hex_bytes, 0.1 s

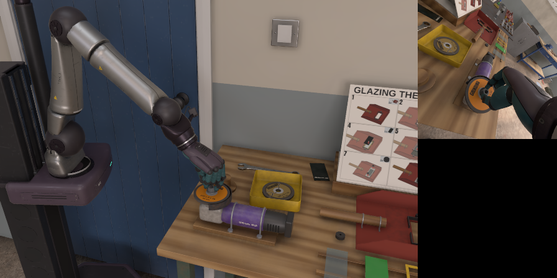R -6 613 882, -1 100 1, 92 1 -39, 4, tips 15 36 123, 15 64 125, 7 45 62, -10 43 56, -22 42 51. Base. Camera 735, -1 47 88, 100 2 0

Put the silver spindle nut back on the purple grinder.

8008008008087F9962FFF800800800800800800800800800800800800800800800800800800
